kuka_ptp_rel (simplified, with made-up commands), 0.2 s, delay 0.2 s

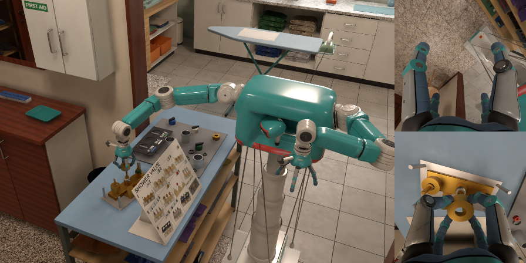R joints 17 78 -24 67 83 -79 -149, 368 -674 149, 0 0 -100, -72 69 0, 38, tips 0 -25 122, 26 0 122, 0 27 122, -26 0 122. L joints 87 49 -59 109 -79 102 -10, 397 140 391, 0 0 -100, 0 -100 0, 126, tips 0 73 123, 73 0 123, 0 -73 123, -73 0 123. Torso joints 563. Base. Camera 1598 232 1348, -77 -33 -55, -41 91 2

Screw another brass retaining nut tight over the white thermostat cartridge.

R: PTP_REL {A1 -0.33, A2 -2.09, A3 -0.60, A4 -1.67, A5 -0.94, A6 1.92, A7 -0.81}
R: GRIP(23.5)
